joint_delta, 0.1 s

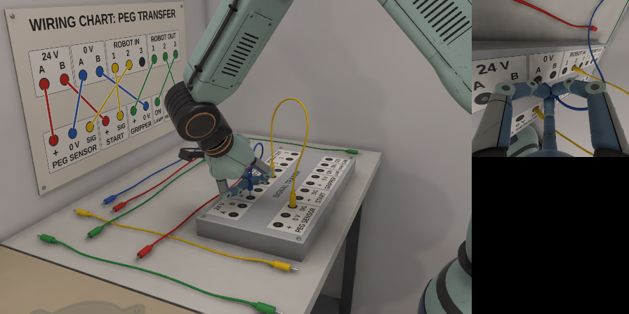R joints -2 27 112 -50 59 158, 394 -149 75, -16 -65 -74, -43 -63 65, 8, tips 0 -10 129, 12 4 132, -13 5 132. Torso joints 255. Base. Camera 139 612 436, 33 -87 -36, -94 -35 -1

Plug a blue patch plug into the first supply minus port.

R500505501497496505492t500501500i491500495m508497495
